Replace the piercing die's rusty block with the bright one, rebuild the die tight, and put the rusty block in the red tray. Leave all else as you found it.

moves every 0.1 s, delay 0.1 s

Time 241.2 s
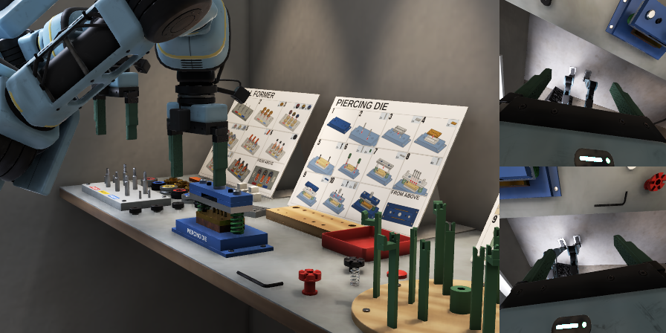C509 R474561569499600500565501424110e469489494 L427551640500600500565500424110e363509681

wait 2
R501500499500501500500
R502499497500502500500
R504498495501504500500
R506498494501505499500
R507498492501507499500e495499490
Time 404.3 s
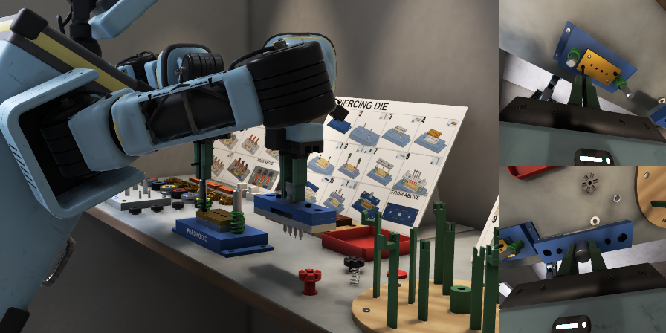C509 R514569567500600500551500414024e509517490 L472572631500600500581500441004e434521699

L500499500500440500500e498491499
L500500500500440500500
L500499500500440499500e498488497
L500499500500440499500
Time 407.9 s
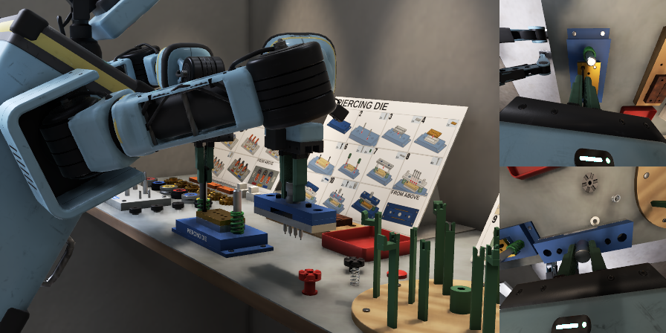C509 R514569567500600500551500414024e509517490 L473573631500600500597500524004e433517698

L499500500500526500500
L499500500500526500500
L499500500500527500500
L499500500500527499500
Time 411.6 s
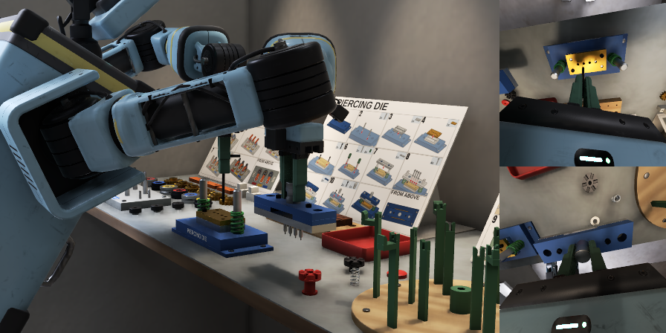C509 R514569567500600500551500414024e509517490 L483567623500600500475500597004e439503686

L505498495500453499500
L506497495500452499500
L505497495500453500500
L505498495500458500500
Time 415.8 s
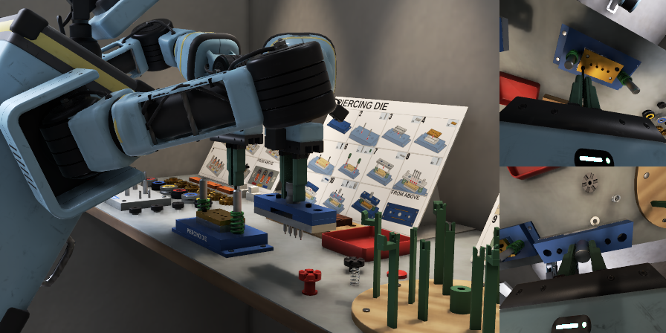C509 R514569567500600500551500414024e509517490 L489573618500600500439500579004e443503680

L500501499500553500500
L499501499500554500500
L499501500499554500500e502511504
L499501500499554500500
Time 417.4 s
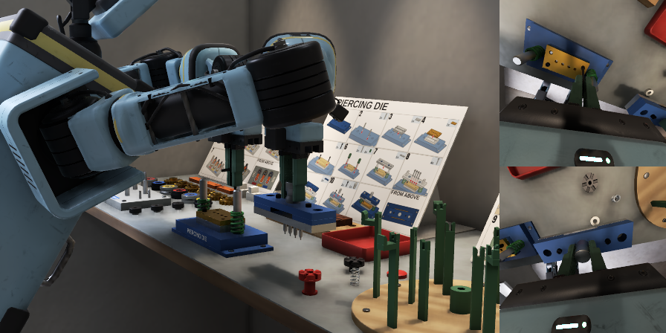C509 R514569567500600500551500414024e509517490 L488573618500600499558500419004e447520684

L499500502500553500500
L499500501500554499500e501505500
L499500501501554499500
L500500501501550499500
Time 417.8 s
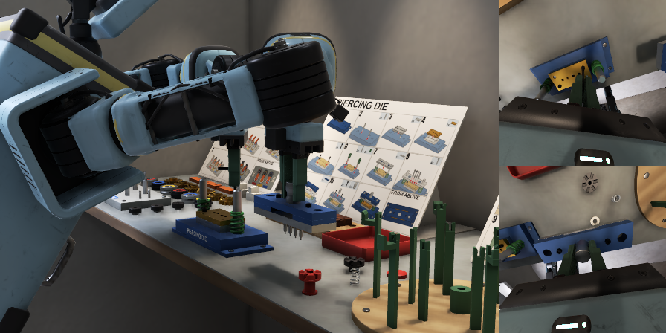C509 R514569567500600500551500414024e509517490 L488573618500600499483499401004e447524684

L500497501500532500500
L500494501500507500500
L499495500500478500500
L499497499500455500500e498491500
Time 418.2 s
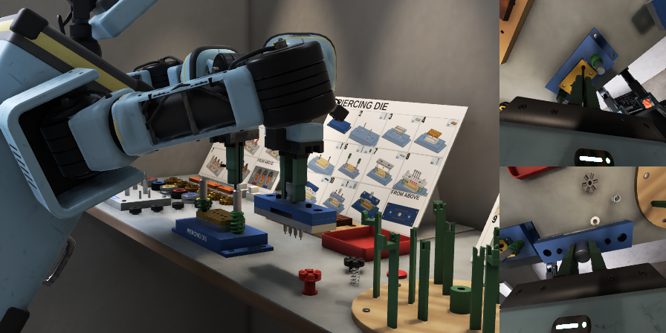C509 R514569567500600500551500414024e509517490 L488571618500600500453500412004e448525684

L499499499500444500500
L499499499500442500500
L499499499500443500500
L499500499500443500500e498489499
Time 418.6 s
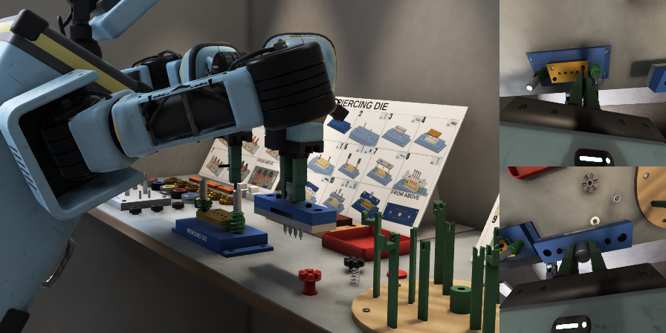C509 R514569567500600500551500414024e509517490 L488571618500600500532500405004e447522684

L499500499500443500500
L500499499500442500500
L500500499500442500500
L500499500500443500500e498489498
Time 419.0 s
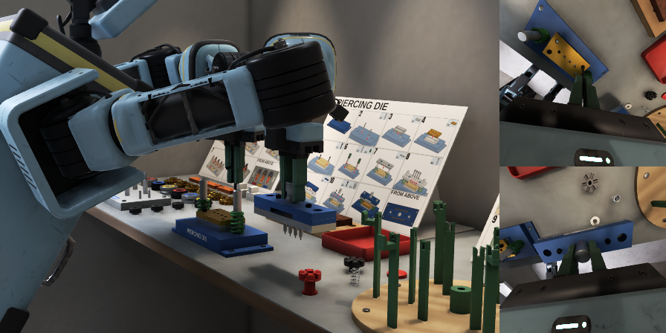C509 R514569567500600500551500414024e509517490 L489571618500600500592500461004e447518683

L500499500500442500500
L500499500500442500500
L500500500500442500500
L500500500500442500500e496487498
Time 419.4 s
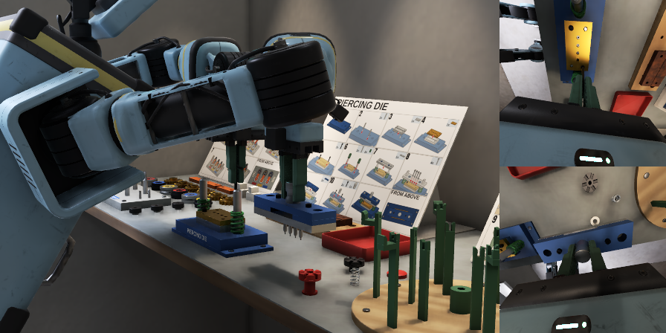C509 R514569567500600500551500414024e509517490 L489571618500600500590500544004e446514682

L499499501500442500500
L499499501500443500500
L499499501500442500500
L499499501500442500500e496485496
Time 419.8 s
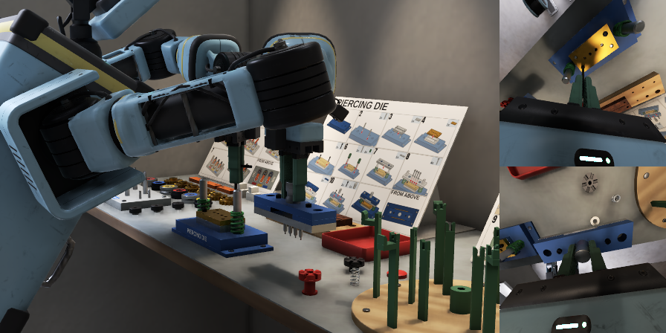C509 R514569567500600500551500414024e509517490 L489571618500600500525500597004e445509681

L499500500500443500500
L499500500500447500500
L499503501500466500500
L499505501500487500500
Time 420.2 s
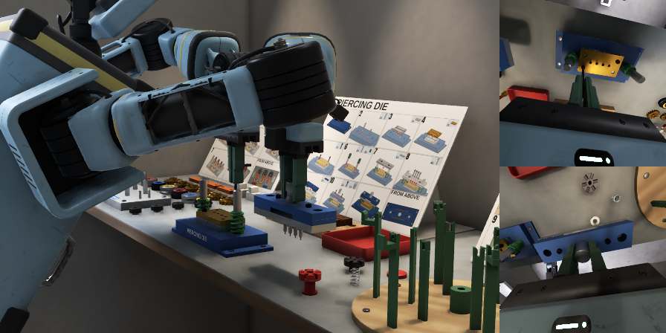C509 R514569567500600500551500414024e509517490 L489571618500600500449501586004e443503680

L499505500
hold
hold
L500501500500524500500
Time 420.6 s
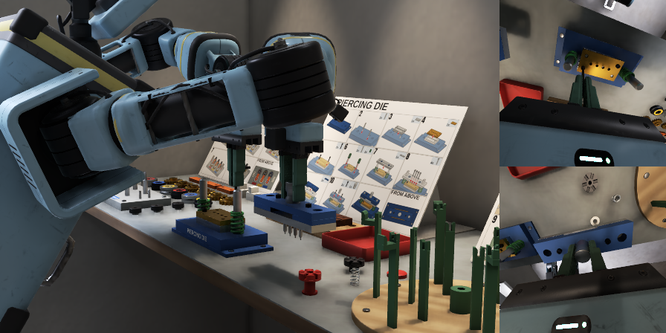C509 R514569567500600500551500414024e509517490 L489573618500600500444500583004e443503679

L500501499500548500500e503510503
L499501499500558500500
L499500499500558499500
L499500500499558499500
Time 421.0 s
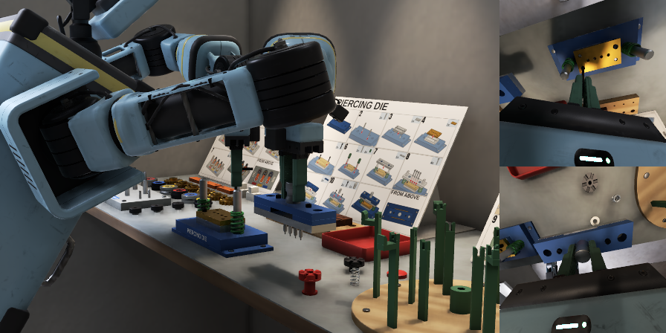C509 R514569567500600500551500414024e509517490 L489573618500600500506500600004e444506680

L499500500499559500500e503513504
L499500500500559500500
L499500500500558500500
L499500500500558500500e502510502
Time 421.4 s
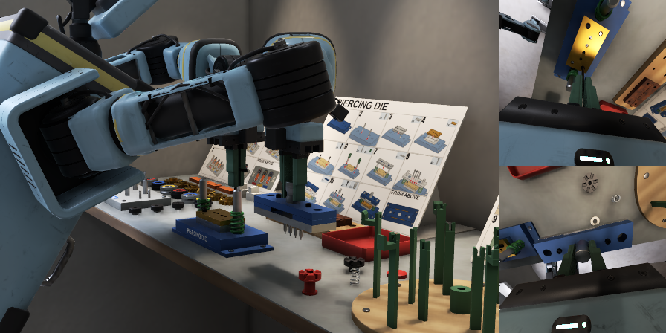C509 R514569567500600500551500414024e509517490 L489573618500600500580500560004e446512682

L498500500500558499500
L498500500500557499500
L499500501500557500500
L499500501500558500500e501507502
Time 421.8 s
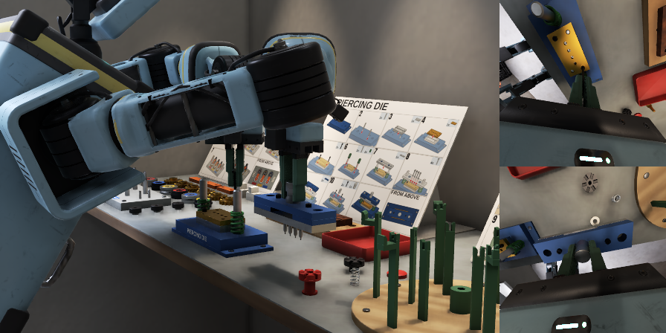C509 R514569567500600500551500414024e509517490 L489573618500600500598500479004e447517683

L499500501500558499500
L499500501500558499500
L499500501500557499500
L499500501500557499500e501505500
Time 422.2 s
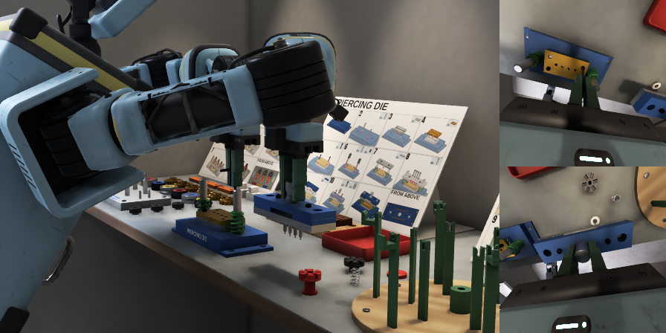C509 R514569567500600500551500414024e509517490 L488573618500600499548499412004e447521684

L499500501501558499500
L500500501501558499500
L500500501500554500500
L500497501500534500500
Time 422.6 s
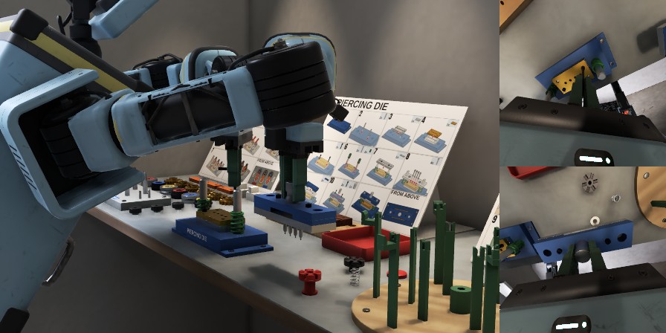C509 R514569567500600500551500414024e509517490 L488573618500600500465500406004e448524684

L499494501500509499500
L499494500500478499500
L499497499500455500500e499489498
L499500499500445501500
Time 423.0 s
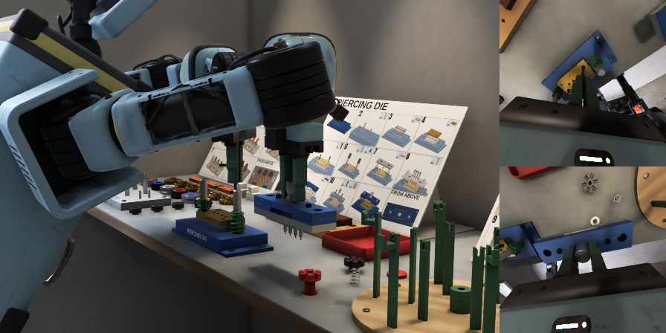C509 R514569567500600500551500414024e509517490 L488571618500600499469500405004e448524684

L499500499500443500500
L499500499500442500500
L499499499500442500500e498490499
L499499499500442500500
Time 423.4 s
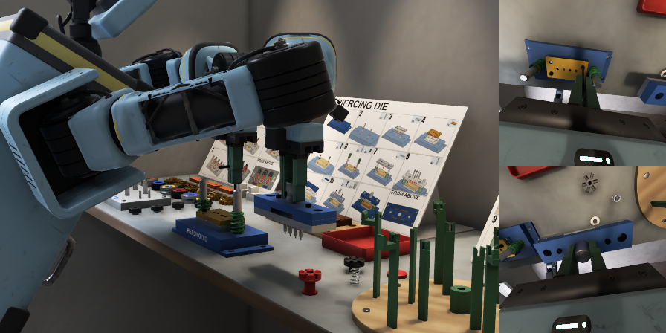C509 R514569567500600500551500414024e509517490 L488571618500600500551500414004e447520684

L499499499500442500500
L500499500500443500500
L500500500500442500500e498490498
L500500500499442500500
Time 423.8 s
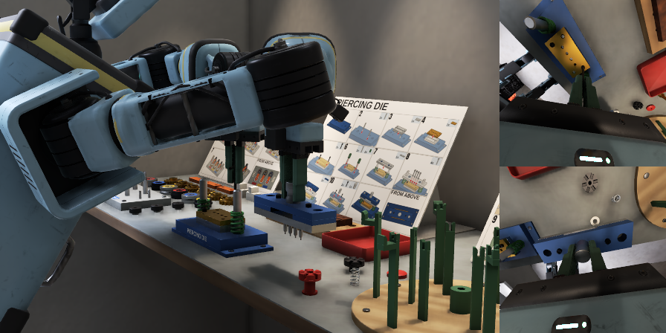C509 R514569567500600500551500414024e509517490 L489571618500600500598500482004e447516683

L500499500500442500500
L500499500500442500500e497488498
L500499500500443500500
L500499500500443500500
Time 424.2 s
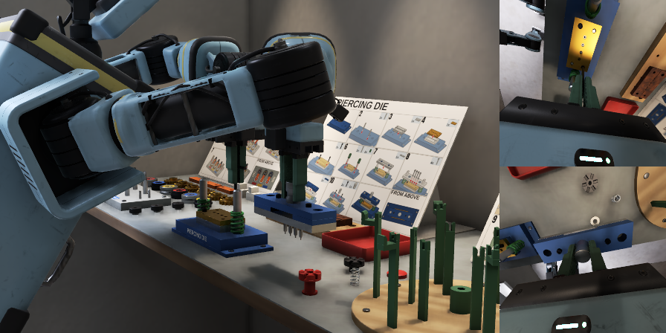C509 R514569567500600500551500414024e509517490 L489571618500600500578500563004e446512682

L499500501500442500500e497487496
L499500501500442500500
L499499501500442500500
L499499501500443500500e496484494
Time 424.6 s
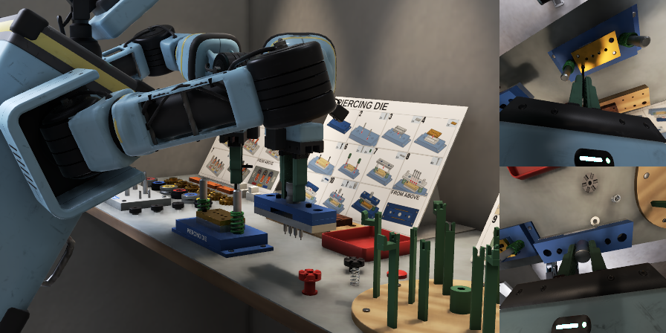C509 R514569567500600500551500414024e509517490 L489571618500600499504501600004e444507681

L499500500500447500500
L499503500500466500500
L499506501500487500500
hold
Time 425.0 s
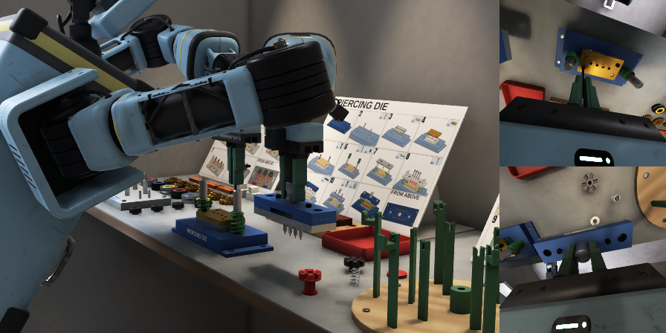C509 R514569567500600500551500414024e509517490 L489572618500600500445500583004e443501679

hold
hold
L500501500500524500500
L500501499500548500500
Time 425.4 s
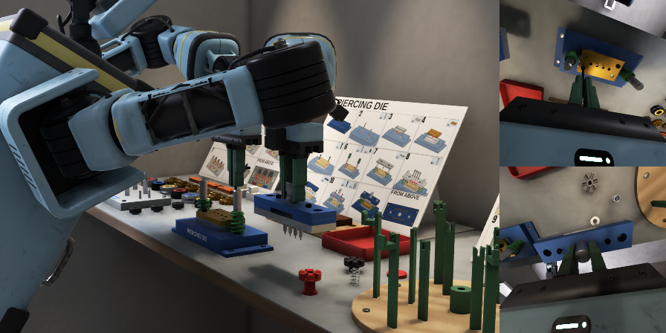C509 R514569567500600500551500414024e509517490 L489573618500600500448500585004e443502679

L500501499500557500500
L499501499500558499500e503512504
L499501499499558499500
L499501499500558499500
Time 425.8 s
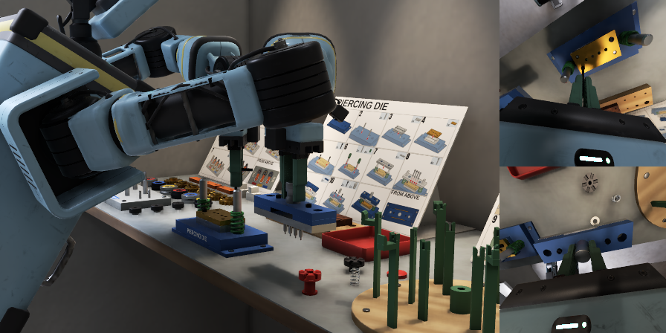C509 R514569567500600500551500414024e509517490 L489573618500600500527500596004e445507681

L499501500500559500500e503512503
L499501500500559500500
L499501500500559500500
L498501500500558500500e502510502
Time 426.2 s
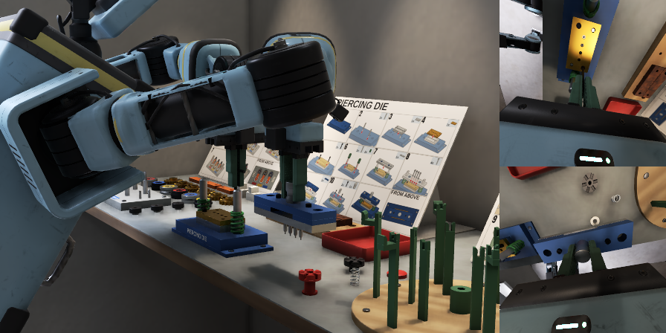C509 R514569567500600500551500414024e509517490 L489573618500600500591500542004e446512682

L498501500500558500500
L498501501500558500500
L498501501500559500500
L499500501500559500500e501508502
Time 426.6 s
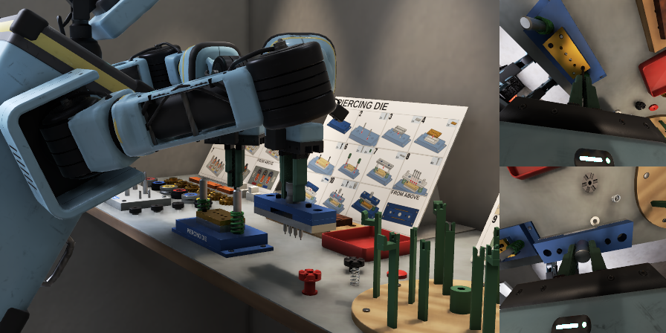C509 R514569567500600500551500414024e509517490 L488573618500600500591500459004e447517683

L499500501500558500500
L499500501500558500500
L499500502500558499500e500508503
L499500502500558499500
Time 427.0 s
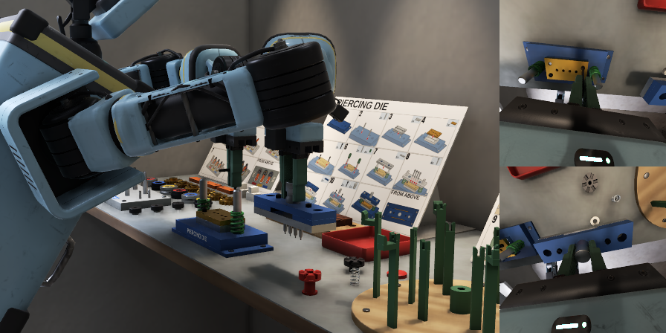C509 R514569567500600500551500414024e509517490 L488573618500600500528500404004e447521684

L500500501500558500500
L500500501501554500500
L499497501500534500500e500499499
L499494501500508499500
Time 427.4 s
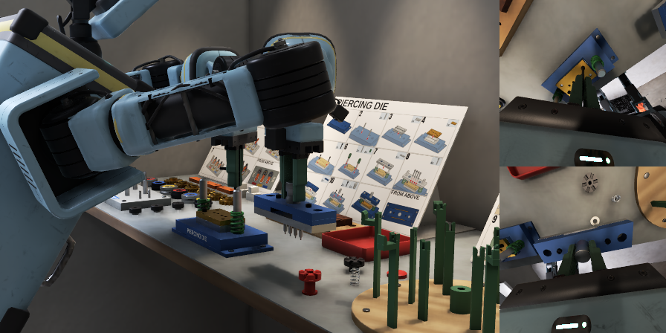C509 R514569567500600500551500414024e509517490 L488573618500600500451500413004e448525684

L499494500500478499500
L499498499500455500500
L499500499500445500500
L499499499500443500500e499490498
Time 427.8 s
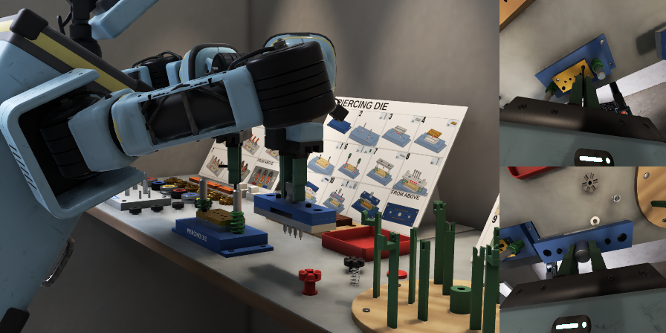C509 R514569567500600500551500414024e509517490 L488572618500600500489500401004e447522684

L498499498500442500500
L499499499500442500500
L500500499499442500500
L500499499499442500500e498489498
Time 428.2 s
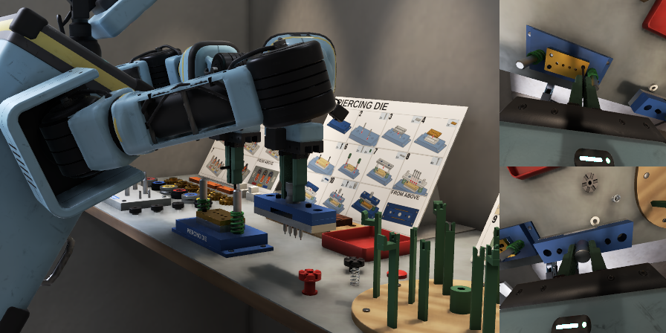C509 R514569567500600500551500414024e509517490 L488571618500600500568500427004e447519683

L499500500500443500500
L500499500500443500500
L500499500500442500500
L500499500500442500500e497487497
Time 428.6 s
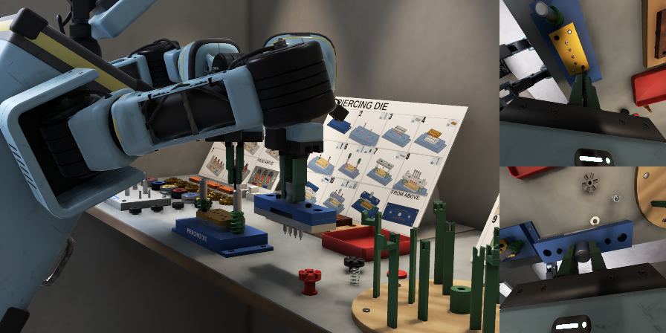C509 R514569567500600500551500414024e509517490 L489571618500600500600500503004e446515683

L500500500500442500500
L500499500500442500500
L500499500500443500500
L500500501500443500500e496485496
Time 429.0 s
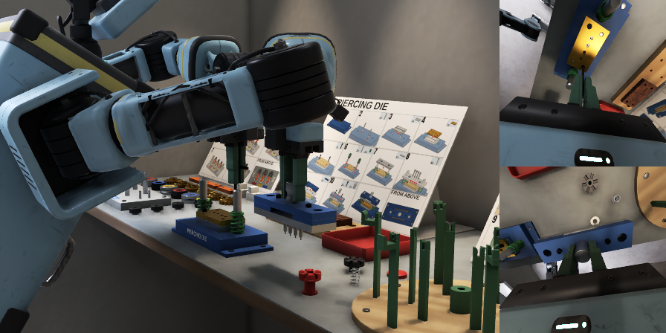C509 R514569567500600500551500414024e509517490 L489571618500600500563500578004e445510681

L499499501500442500500
L499499501500442500500
L499500501500443500500
L499500501500446500500
